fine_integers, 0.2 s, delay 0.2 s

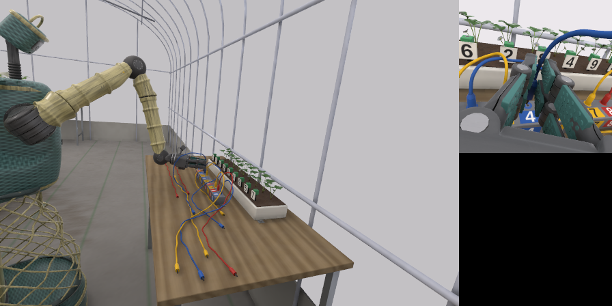R 783 -438 121, 77 -63 -10, -63 -77 -8, 10. Base. Camera -39 -1442 498, 70 68 -23, 71 -69 10
78307,-43769,12146,19232,-7645,17944,1010,0,0,0

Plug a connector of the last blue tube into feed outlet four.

80397,-45537,10449,18723,-6009,18745,575,-24,0,-2
